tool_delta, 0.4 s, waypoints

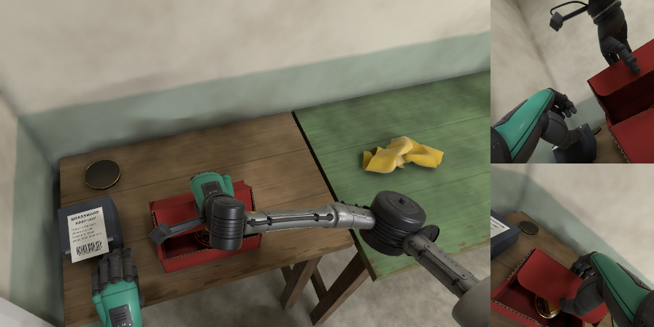R -59 690 366, -4 99 14, -28 -15 95, 54, tips 16 12 125, 21 81 126, 4 80 125, -12 80 121, -27 82 109. L -203 730 258, -20 47 86, 19 88 -43, 30, tips 15 -24 124, 21 -69 125, 4 -69 125, -12 -70 122, -27 -72 109. Base. Camera 851, 3 82 57, 100 -4 0

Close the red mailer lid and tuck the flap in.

R500475532465499500482t500510499i500496500m500499500r500498500l500495500 L421507522497488504501t500501500i500501500m500499500r500500500l500500500 B500500500
